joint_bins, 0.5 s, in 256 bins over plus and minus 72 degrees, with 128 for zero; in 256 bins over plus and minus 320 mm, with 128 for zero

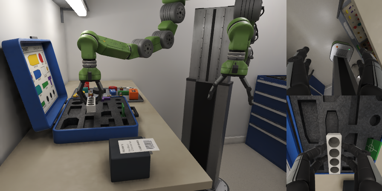R joints 10 27 34 40 134 127 -15, 618 -299 970, -1 -1 -100, -75 66 1, 30, tips 18 -23 146, 18 23 146, -18 23 146, -18 -23 146. L joints 6 -50 85 81 69 -158 164, 370 230 1026, 0 0 -100, 19 -98 0, 126, tips 18 74 147, 18 -74 147, -18 -74 147, -18 74 147. Torso joints 811. Base. Camera 1179 376 1225, -79 -55 -26, -58 82 3

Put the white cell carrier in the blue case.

120 156 99 114 142 105 150 31 128 128 128 128 128 128 128 128 128 128 128 128 128 128 128 128 128 128 128 255 128 128 128 128 128 128 128 128 128 128 128 128 128 128 128 128
